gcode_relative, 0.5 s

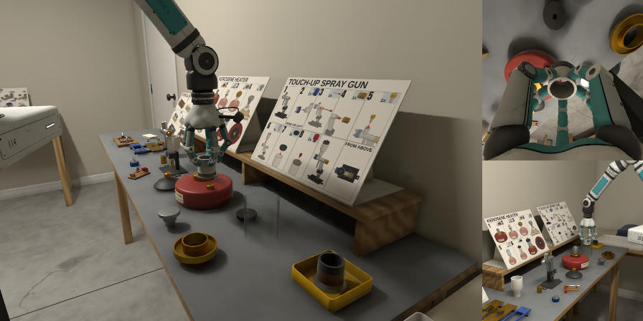R 534 116 171, 0 0 -100, -100 -2 0, 43, tips 0 -29 146, 27 -8 146, 17 23 146, -18 25 147, -29 -10 146. Camera 454 -646 402, 22 93 -30, 97 -23 -1

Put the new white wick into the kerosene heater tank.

G91 G1 X1.1 Y90.8 Z39.5 A-0.4 B-0.1 C8.2 S28.4
